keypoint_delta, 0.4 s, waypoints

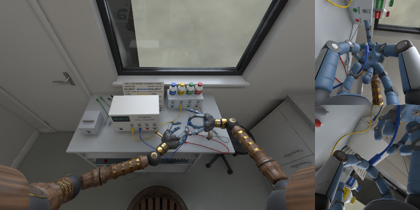R 221 781 498, -96 19 21, -16 -98 16, 0, tips 0 -9 163, 116 0 177, 0 9 163, -116 0 177. L 167 769 433, 67 10 74, -52 -65 56, 56, tips 0 38 179, 38 0 179, 0 -38 179, -38 0 179. Base. Head 0 50. Camera 1742, 0 77 64, 100 0 0

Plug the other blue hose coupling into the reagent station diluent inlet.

R492511501500502501499502501t500517484i499500500m500474474r500500500 L500512500500500500500500500t500500500i500500500m500500500r500500500 B500500500
